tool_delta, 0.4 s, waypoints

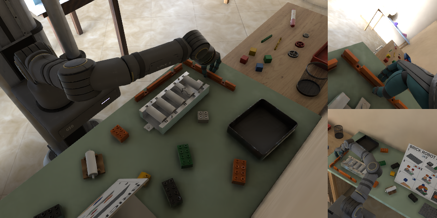R 128 637 641, 0 100 0, 69 0 72, 25, tips 12 20 105, 18 58 106, 4 58 106. Base. Camera 658, -4 80 60, 100 5 0

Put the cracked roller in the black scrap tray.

R500500492500500500504t500499500i500503500m500502500 B500500500
